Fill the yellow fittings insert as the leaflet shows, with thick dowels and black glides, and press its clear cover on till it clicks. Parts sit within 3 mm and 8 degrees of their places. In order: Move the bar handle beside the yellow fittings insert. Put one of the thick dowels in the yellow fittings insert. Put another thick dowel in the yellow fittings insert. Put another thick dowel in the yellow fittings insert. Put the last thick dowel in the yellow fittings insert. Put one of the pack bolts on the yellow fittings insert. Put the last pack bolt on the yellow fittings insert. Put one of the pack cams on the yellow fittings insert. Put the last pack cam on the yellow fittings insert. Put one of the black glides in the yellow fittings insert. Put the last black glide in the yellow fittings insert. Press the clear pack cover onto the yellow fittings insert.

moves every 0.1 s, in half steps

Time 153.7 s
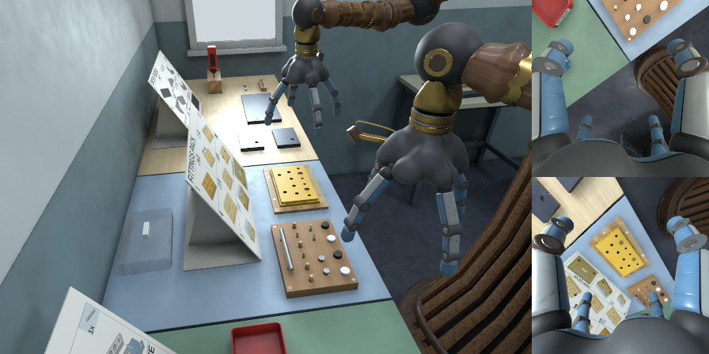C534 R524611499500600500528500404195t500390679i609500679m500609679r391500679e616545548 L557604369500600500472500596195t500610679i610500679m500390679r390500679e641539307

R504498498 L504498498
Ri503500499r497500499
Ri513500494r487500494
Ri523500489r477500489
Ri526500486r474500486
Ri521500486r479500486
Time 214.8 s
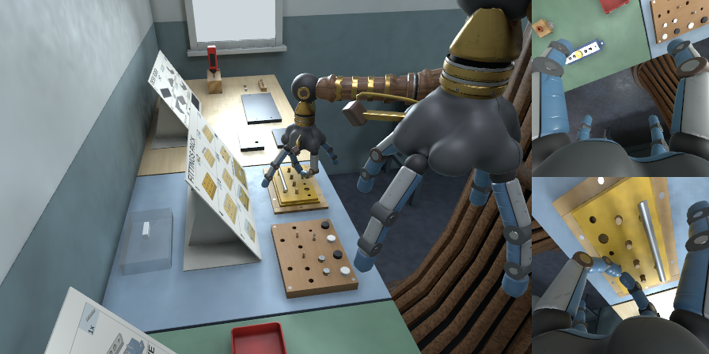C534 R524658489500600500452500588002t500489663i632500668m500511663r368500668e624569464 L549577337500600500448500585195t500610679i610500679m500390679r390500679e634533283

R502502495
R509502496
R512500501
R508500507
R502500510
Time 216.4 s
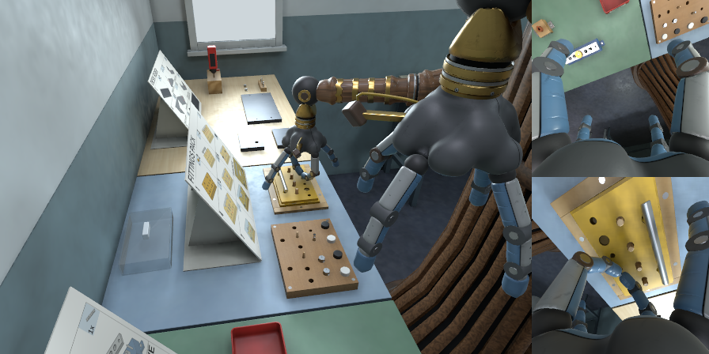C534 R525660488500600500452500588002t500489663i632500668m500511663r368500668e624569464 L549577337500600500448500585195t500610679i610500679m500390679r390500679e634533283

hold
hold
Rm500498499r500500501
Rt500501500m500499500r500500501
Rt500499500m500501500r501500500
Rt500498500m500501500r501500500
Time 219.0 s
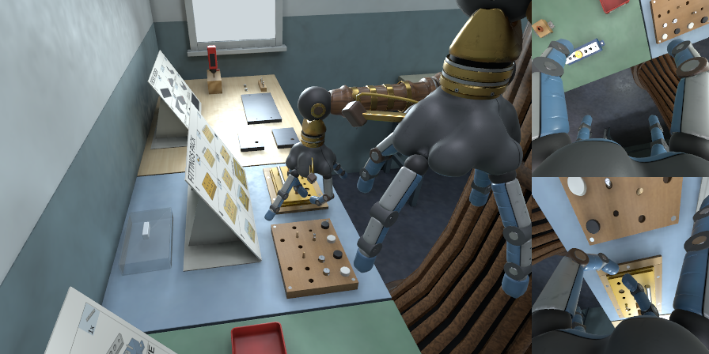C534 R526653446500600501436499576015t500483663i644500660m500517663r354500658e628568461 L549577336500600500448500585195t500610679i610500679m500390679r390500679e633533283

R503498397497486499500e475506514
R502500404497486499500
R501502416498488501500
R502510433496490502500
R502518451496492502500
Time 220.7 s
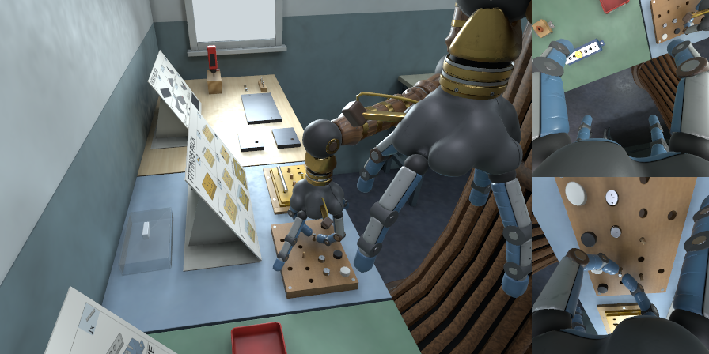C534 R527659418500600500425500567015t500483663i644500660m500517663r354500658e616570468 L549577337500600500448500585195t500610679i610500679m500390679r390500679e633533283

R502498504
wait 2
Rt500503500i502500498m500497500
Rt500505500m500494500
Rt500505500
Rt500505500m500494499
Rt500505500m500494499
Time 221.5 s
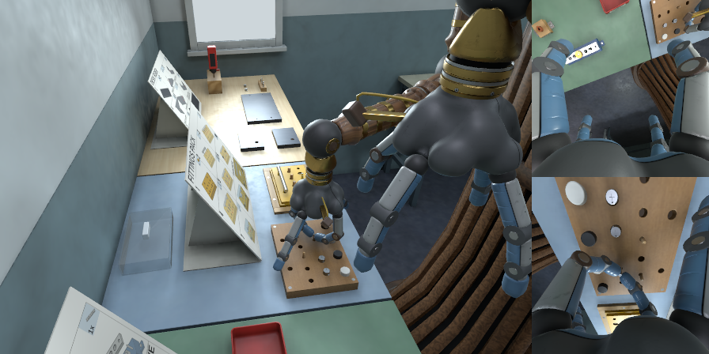C534 R526659418500600500425500567004t500488663i643500661m500512663r354500658e616570468 L549577337500600500448500585195t500610679i610500679m500390679r390500679e633533283

Rt500501499m500498499
Rt500501498i501500499m500497497r504500503
Ri499500501r507500506
Rt500503498i498500502m500495497r507500506
Ri498500502m500496498r506500505
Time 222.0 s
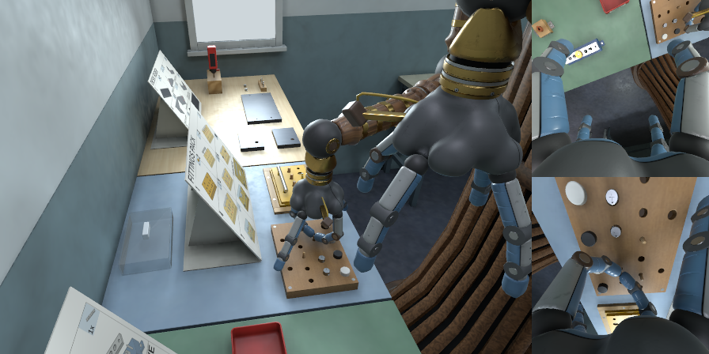C534 R526659418500600500425500567003t500489663i641500662m500511663r359500662e616570468 L549577337500600500448500585195t500610679i610500679m500390679r390500679e633533283

Ri498500502r507500505
hold
hold
Ri499500500r502500502
hold
R501488502i498500502r502500501
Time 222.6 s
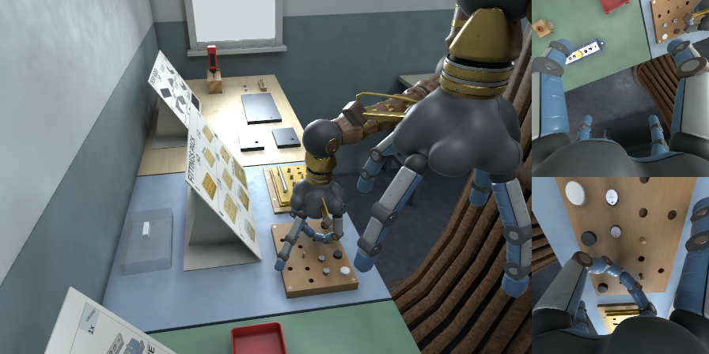C534 R526659418500600500425500567002t500489663i637500665m500511663r367500668e616570468 L549577337500600500448500585195t500610679i610500679m500390679r390500679e633533283

R502478504i494500504r500500499
R503466503
R501460506i498500501r499500500
R501464535500494500500i499500500r501500501
R502472567500486500500
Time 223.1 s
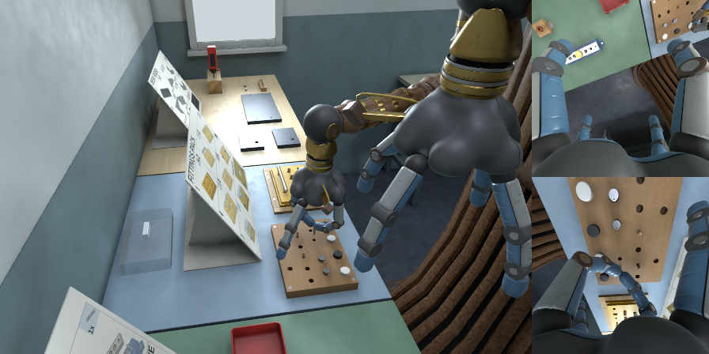C534 R526651421500600500424500565002t500489663i632500668m500511663r367500668e620570466 L549577336500600500447500585195t500610679i610500679m500390679r390500679e633533283

R503482589500482500500
R502492600500480500500
R502498605502480499500e522496490
R502500605503480501500
R501500603503482501500
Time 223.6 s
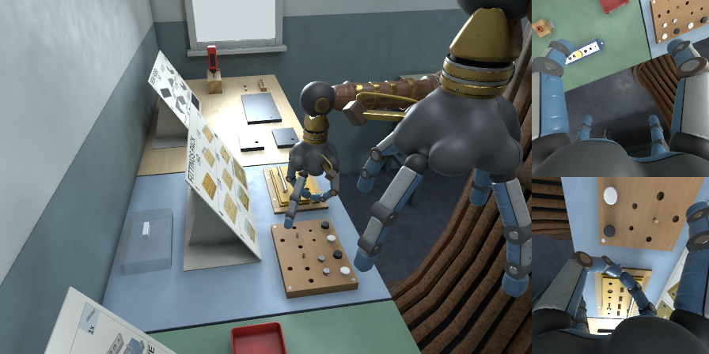C534 R526648447500600499413500550002t500489663i631500668m500511663r369500669e630568462 L549577337500600501448500585195t500610679i610500679m500390679r390500679e633533283

R500498601502482499500
R501500598502482499500
R502500590502484499500
R501502579502486499500
R500506568503488501500
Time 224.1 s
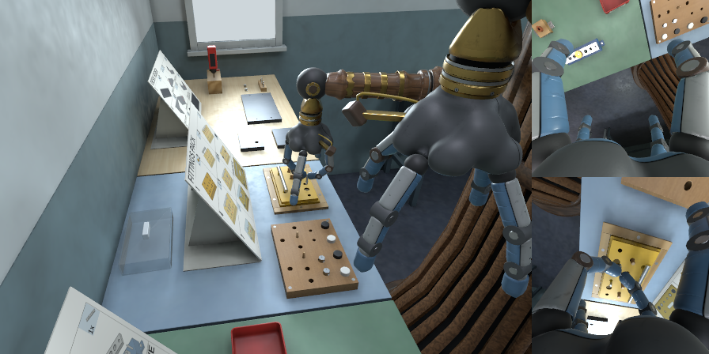C534 R526648472500600499406500535002t500489663i631500668m500511663r369500669e630569464 L549577337500600500448500585195t500610679i610500679m500390679r390500679e633533283

R502512552502490499500
R502516539500492500500
R502516523
R502516508
R503510501
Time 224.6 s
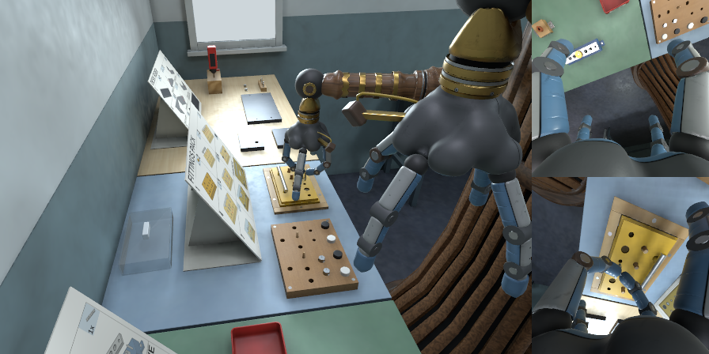C534 R526653481500600499404500529002t500489663i631500668m500511663r369500669e629569466 L549577337500600500447500585195t500610679i610500679m500390679r390500679e633533283

hold
hold
hold
R501504502
R500508500
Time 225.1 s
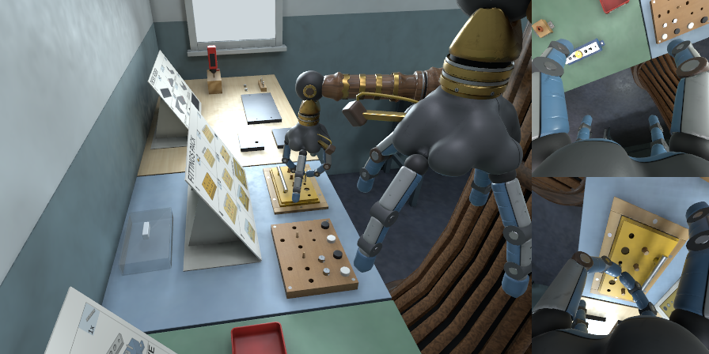C534 R526654480500600500404500530002t500489663i631500668m500511663r369500669e629569466 L549577337500600500448500585195t500610679i610500679m500390679r390500679e633533283

R500512500
R501514502
R502516504
R502514504
R497508503
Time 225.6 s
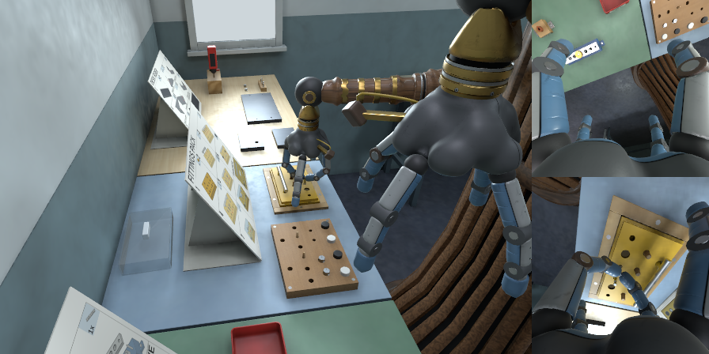C534 R526658480500600500404500530002t500489663i631500668m500511663r369500669e628569466 L549577337500600500448500585195t500610679i610500679m500390679r390500679e633533283

R495504504
R497502499
R504500494
R509498496
R512500501
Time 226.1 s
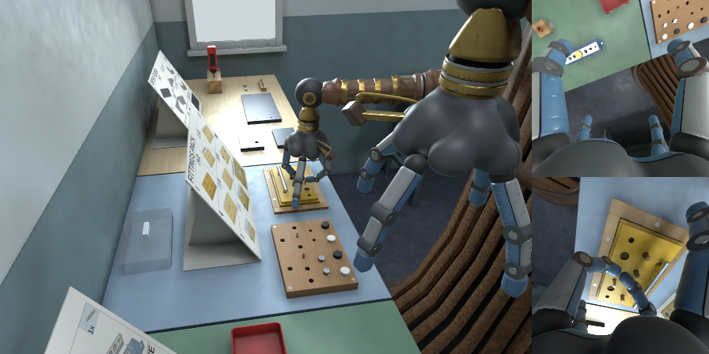C534 R526658480500600500404500530002t500489663i631500668m500511663r369500669e628569466 L549577337500600500448500585195t500610679i610500679m500390679r390500679e633533283

R508500507
R502500510
R497504503
R495506498
R497506499
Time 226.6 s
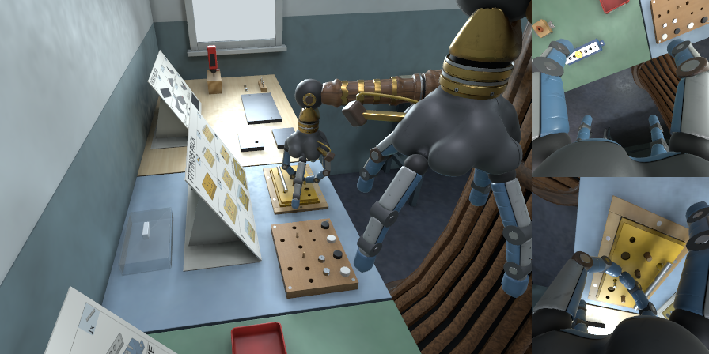C534 R526659480500600500404500530002t500489663i631500668m500511663r369500669e628569467 L549577337500600500448500585195t500610679i610500679m500390679r390500679e633533283

R501504502
hold
hold
hold
Rt500502499m500497498
Rt500501500m500499500
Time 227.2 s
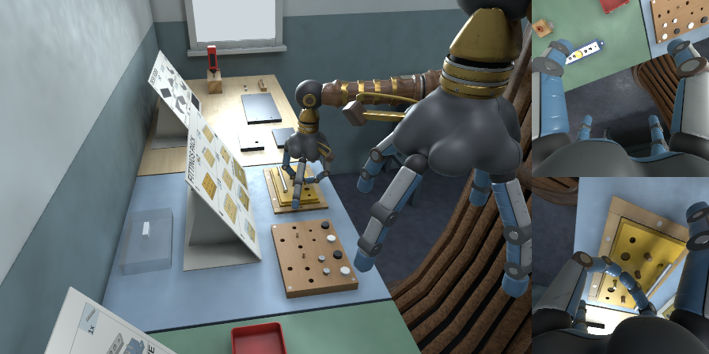C534 R526659480500600500404500530002t500489663i631500668m500511663r369500669e628569467 L549577337500600500448500585195t500610679i610500679m500390679r390500679e633533283

Rt500499500m500501500
Rt500498500
Rt500498500m500502500
Rt500497500m500503500
Rt500495500i503500498m500506500r497500498
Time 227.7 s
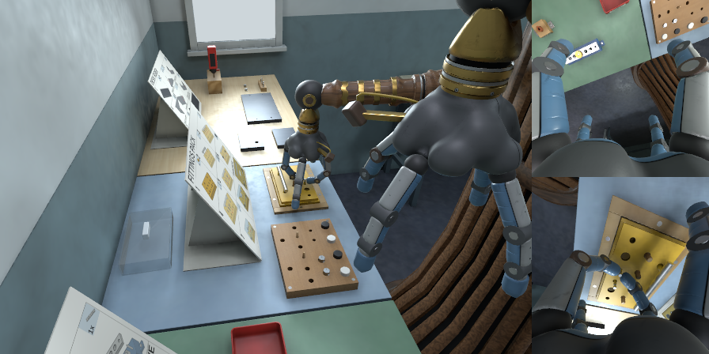C534 R526660480500600500404500530008t500486663i631500668m500514663r369500669e628569467 L549577337500600500448500585195t500610679i610500679m500390679r390500679e633533283

Ri508500494r491500494
Ri510500493r489500492
Ri508500494m500501500r490500492
Ri506500496
Ri505500496r496500496
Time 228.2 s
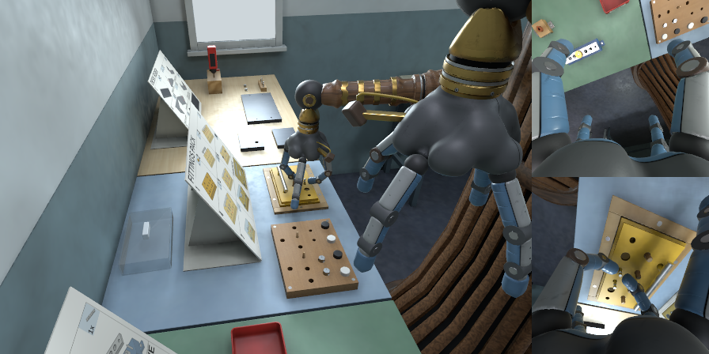C534 R526659480500600500404500530016t500482663i643500660m500518663r356500659e628569467 L549577337500600500448500585195t500610679i610500679m500390679r390500679e633533283

R502498504
R502486504e497498493
R501474497i501500499r499500499
R502472475500506500500
R504478446502510499500
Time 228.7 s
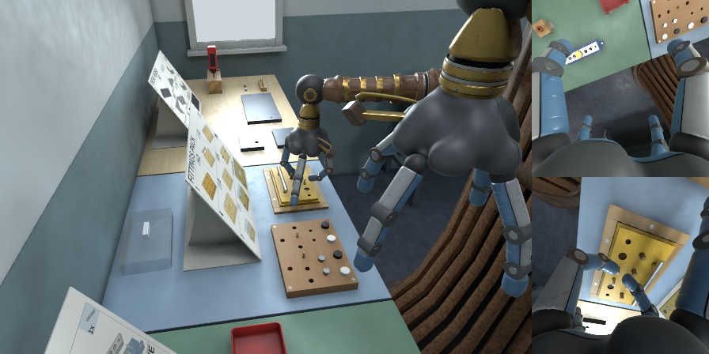C534 R526654476500600500405500532016t500482663i646500658m500518663r355500657e629569465 L549577337500600500447500585195t500610679i610500679m500390679r390500679e634533283

R503486421502514499500
R505494405500518500500
R504496399498520501500
R503498395498518501500
R503500395500518500500e488502492
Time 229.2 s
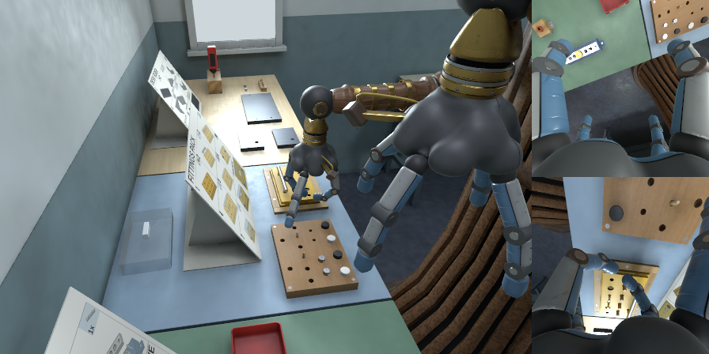C534 R527653449500600501412499548016t500482663i646500658m500518663r355500657e630568463 L549577336500600500447500585195t500610679i610500679m500390679r390500679e633533283

R503500397498520501500
R505498396497520499500
R503498397498518501500
R502500398498518501500
R502498400496518502500
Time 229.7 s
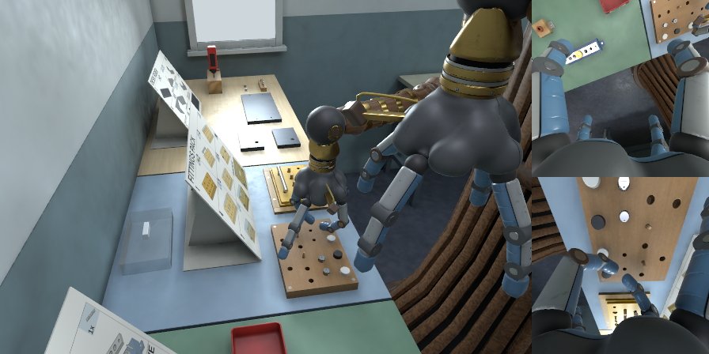C534 R528653419500600502423499564016t500482663i646500658m500518663r355500657e622569465 L549577336500600500448500585195t500610679i610500679m500390679r390500679e633533283

R501500416496514500500
R501502431496512500500
R502508442496510500500
R503516450496510500500
R502518466
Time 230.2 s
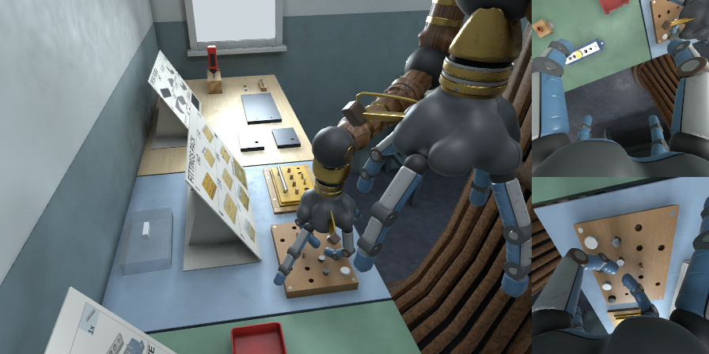C534 R529655403500600502431498572016t500482663i646500658m500518663r355500657e600570477 L549577337500600500448500585195t500610679i610500679m500390679r390500679e633533283

R501518484496502500500
R501518497
R501514502
R499508503
hold
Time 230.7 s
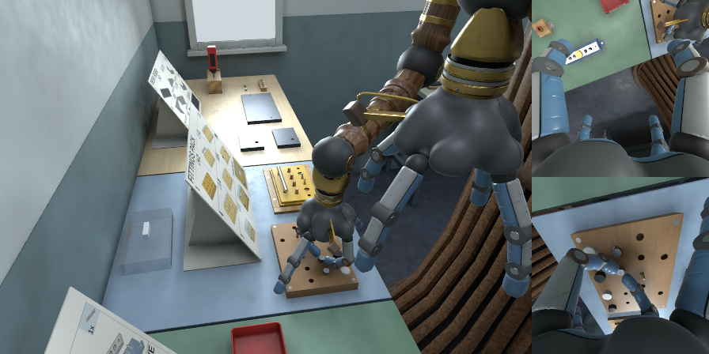C534 R529660400500600501432500573016t500482663i646500658m500518663r355500657e595570478 L549577336500600500448500585195t500610679i610500679m500390679r390500679e634533283

hold
hold
hold
Rt500506499m500494499
hold
Rt500505500m500494500
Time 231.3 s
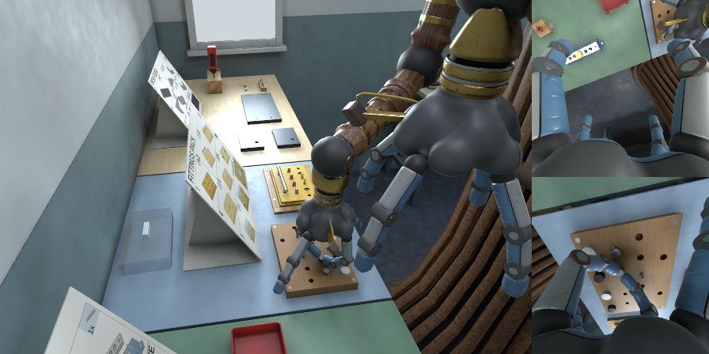C534 R529660400500600500431500573008t500487663i646500658m500514663r355500657e595570478 L549577336500600500448500585195t500610679i610500679m500390679r390500679e634533283

Rm500498500
Rt500502498i498500502m500497497r502500502
Ri495500505r504500504
Ri493500506r505500504
Rr507500506
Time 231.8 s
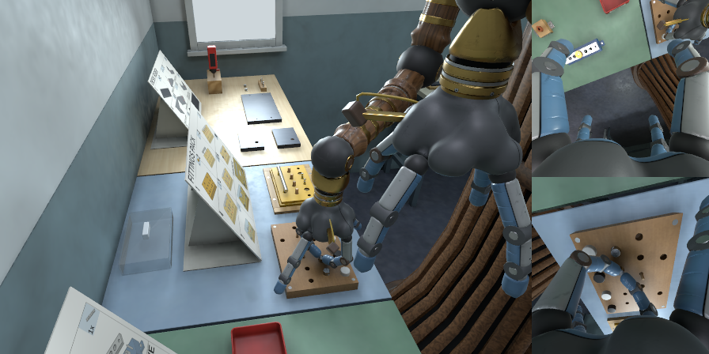C534 R529660400500600500431500573007t500487663i642500661m500514663r358500661e595570478 L549577337500600500448500585195t500610679i610500679m500390679r390500679e633533283

Rm500497498r507500506
Ri496500503r506500505
hold
Ri496500503r500500499
R502490504r500500499
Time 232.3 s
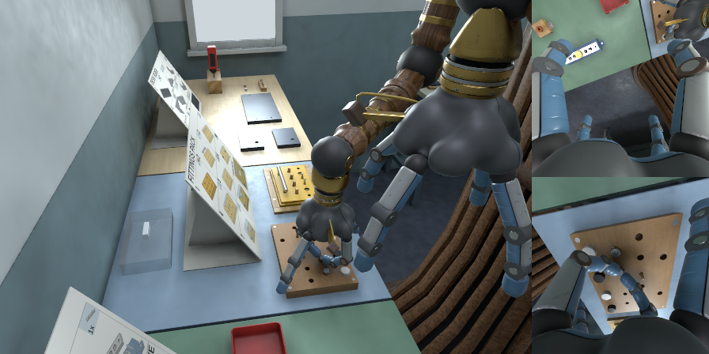C534 R529660400500600500431500573007t500487663i635500666m500514663r365500667e595570478 L549577337500600500448500585195t500610679i610500679m500390679r390500679e633533283

R502474504r501500500
R503466516
R502468539
R500474562e585502454
R500482581e584496453
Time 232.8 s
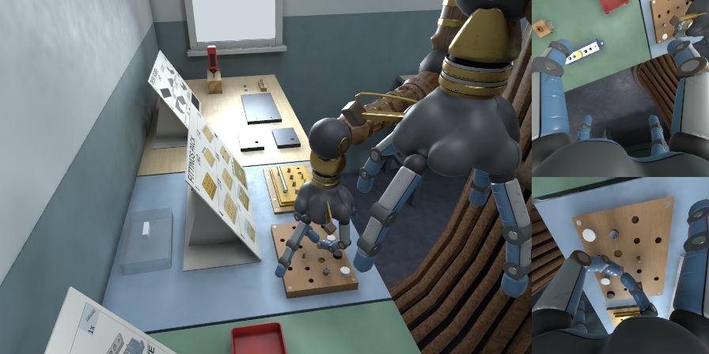C534 R528653408500600499432501573007t500487663i634500667m500514663r366500667e611570471 L549577337500600501448500585195t500610679i610500679m500390679r390500679e634533283

R501490594e572494460
R498492602e555494470
R498494606e539494480
R497494609e529496487
R497492609e518496492
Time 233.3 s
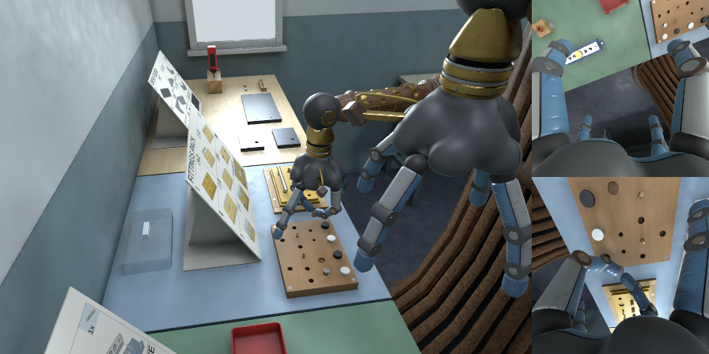C534 R527650435500600499431501573007t500487663i634500667m500514663r366500667e627569463 L549577337500600501447500585195t500610679i610500679m500390679r390500679e633533283

R499492608
R497492609
R499494608
R496494607
R496494607
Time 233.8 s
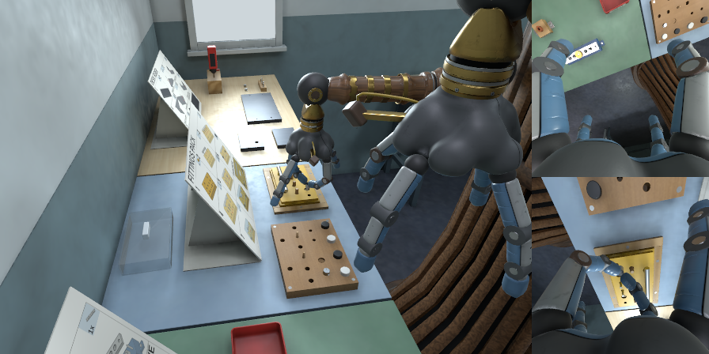C534 R526649461500600499431500573007t500487663i634500667m500514663r366500667e630568463 L549577337500600501448500585195t500610679i610500679m500390679r390500679e633533283

R496492605
R498496600
R499502593
R499512580e475506512
R498522563e476504511
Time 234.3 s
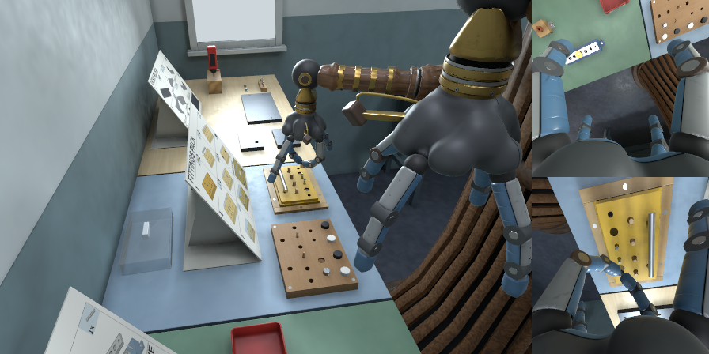C534 R524649490500600499431500573007t500487663i634500667m500514663r366500667e625569466 L549577337500600500447500585195t500610679i610500679m500390679r390500679e634533283

R500532542e483504510
R501536522
R502528508
R502518504
hold
